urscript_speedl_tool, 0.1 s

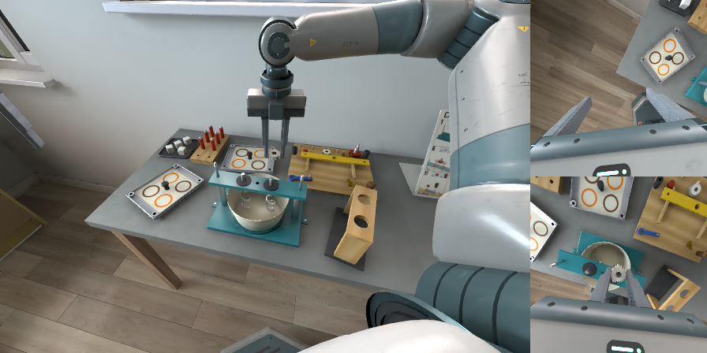R 26 330 436, 1 100 0, 100 -1 -3, 33. L -592 257 351, 0 100 0, 93 0 38, 128. Base. Head -22 44. Camera 568, 0 70 72, 100 0 0

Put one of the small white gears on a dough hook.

speedl(in_tool([-0.058, -0.191, 0.028, 0.00, 0.00, 0.17]), a=5) # right
rq_move(211) # right
speedl(in_tool([0.000, 0.000, 0.000, 0.00, 0.00, 0.00]), a=5) # left
rq_move(0) # left
set_base([0.000, 0.000, 0.00])
set_head([0.00, 0.00])
